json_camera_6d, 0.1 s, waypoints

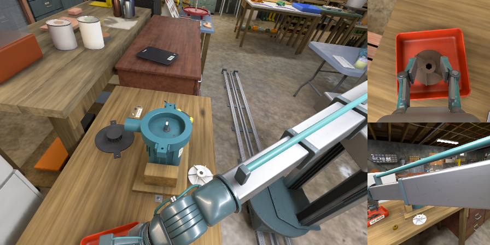R -159 327 417, -70 62 35, -27 -69 67, 45. Base. Camera 607, 11 -72 -69
{"arm": {"position": [-0.159, 0.327, 0.417], "rotation": [-0.661, -0.376, -0.650, -0.274, -0.685, 0.675], "gripper": 0.045}, "base": [0.000, 0.000, 0.000]}

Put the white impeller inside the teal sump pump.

{"arm": {"position": [-0.115, 0.271, 0.418], "rotation": [-0.733, -0.437, -0.521, -0.108, -0.682, 0.723], "gripper": 0.045}, "base": [0.000, 0.000, 0.000]}
